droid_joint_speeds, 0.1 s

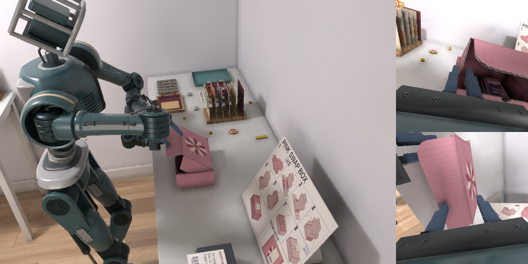R joints 89 11 -108 120 47 -88 24, 400 8 182, 58 0 -82, 82 0 58, 60. L joints 44 36 -112 111 -51 -95 115, 412 126 96, 100 0 -9, 1 -100 3, 16. Torso joints 468. Base. Camera 431 -1210 1027, 4 83 -56, 99 -9 -6

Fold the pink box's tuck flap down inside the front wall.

[-0.01, -0.01, 0.00, -0.01, -0.01, 0.00, 0.00, 0.46, -0.05, 0.33, -0.16, 0.33, -0.23, -0.11, 0.03, 0.85, 0.003, 0.000, 0.000, 0.00]
